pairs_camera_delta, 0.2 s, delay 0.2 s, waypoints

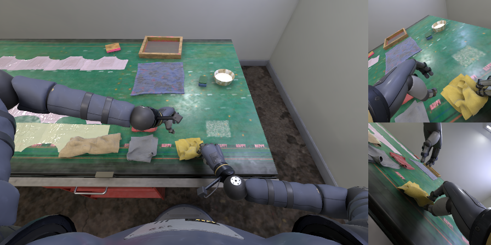R 76 134 663, -18 12 98, -33 -94 6, 0, tips 15 38 125, 25 50 126, 8 52 126, -10 43 56, -22 42 51. L -42 16 644, 25 58 77, -17 81 -56, 36, tips 15 -21 124, 24 -72 125, 6 -72 125, -10 -40 66, -21 -39 59. Base. Head 0 55. Camera 1499, 0 -57 -82

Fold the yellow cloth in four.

R: position x=+0 y=-1 z=-1 rotation rx=-0.2 ry=-0.1 rz=+0.0 grip=+32 thumb thumb_x=+0 thumb_y=-15 thumb_z=-1 index index_x=-2 index_y=+20 index_z=-1 middle middle_x=-1 middle_y=+18 middle_z=-1 ring ring_x=+0 ring_y=-3 ring_z=+9 little little_x=+1 little_y=-3 little_z=+8 | L: position x=+0 y=+0 z=-1 rotation rx=-0.2 ry=+0.1 rz=-0.6 thumb thumb_x=+0 thumb_y=+0 thumb_z=+0 middle middle_x=+0 middle_y=+0 middle_z=+0 ring ring_x=+0 ring_y=+0 ring_z=+0 little little_x=+0 little_y=+0 little_z=+0 | base forward=+0 left=+0 turn_left=+0.0 | head pan=-0.3 tilt=+0.0
